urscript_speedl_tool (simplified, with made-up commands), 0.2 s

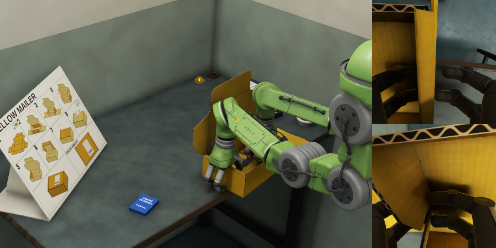R 277 1069 1640, 3 98 18, -68 15 -71, 0, tips 18 -15 128, 18 1 122, -18 3 124, -18 -13 131. L 143 1070 1474, -1 100 0, -64 0 -77, 24, tips 18 17 128, 18 -23 128, -18 -23 128, -18 8 127. Base. Camera 1876, 2 50 86, 100 -3 0

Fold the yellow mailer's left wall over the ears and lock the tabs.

right: speedl(in_tool([0.000, 0.000, 0.000, 0.00, 0.00, 0.00]), a=5)
right: rq_move(255)
right: set_thumb([0.000, 0.000, 0.000])
right: set_index([0.000, 0.000, 0.000])
right: set_middle([0.000, 0.000, 0.000])
right: set_ring([0.000, 0.000, 0.000])
left: speedl(in_tool([-0.003, 0.001, 0.012, 0.00, 0.00, 0.00]), a=5)
left: rq_move(227)
left: set_thumb([0.000, -0.017, -0.006])
left: set_index([0.000, 0.020, -0.005])
left: set_middle([0.000, 0.015, -0.004])
left: set_ring([0.000, -0.015, -0.003])
set_base([0.000, 0.000, 0.00])
